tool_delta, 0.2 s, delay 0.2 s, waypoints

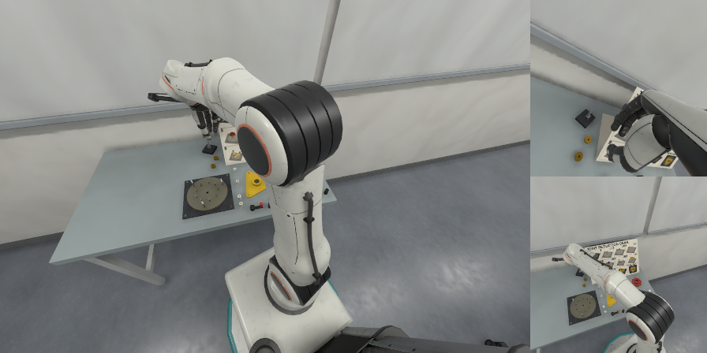R -233 461 628, 0 100 0, 10 1 99, 27, tips 22 41 176, 33 90 178, 9 89 177, -14 57 93, -30 55 84. Camera 664, 0 77 64, 100 0 0

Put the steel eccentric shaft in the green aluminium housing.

R508502506499501503502t500499501i500501500m500503500r500501501l500501501
